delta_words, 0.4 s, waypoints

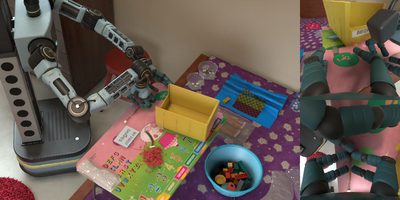R -40 1531 1340, 0 100 -1, 85 0 -52, 4, tips 19 -11 109, 19 10 109, -19 10 109, -19 -10 109. L 36 1500 1404, 50 33 -80, -84 -3 -54, 64, tips 19 14 131, 19 -66 131, -19 -66 131, -19 67 131. Camera 2259, 0 75 67, 100 0 0

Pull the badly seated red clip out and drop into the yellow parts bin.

R right 0 tipaway 0 close 4t500504499i500494498m500496498r500506498 L down 6 tipaway 1 tipright 1 open 1t500500501i500500500m500500500r500500501
